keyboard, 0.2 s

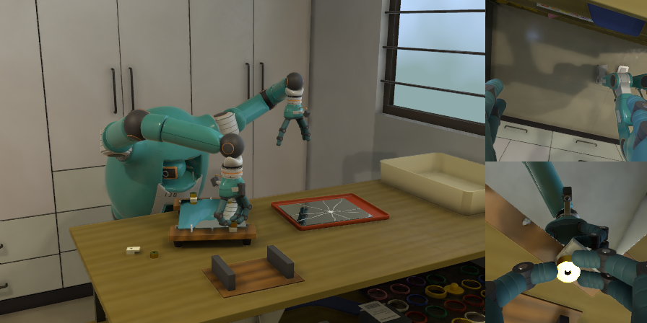R -31 576 1461, 0 100 -1, 67 1 74, 15, tips 0 -16 128, 12 13 129, -12 18 131. L 203 469 2121, 0 100 1, -79 0 -61, 126, tips 0 75 145, 12 -74 147, -12 -74 147. Base. Camera 640, 0 26 97, 100 0 0

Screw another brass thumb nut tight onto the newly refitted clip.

R> e24 x15
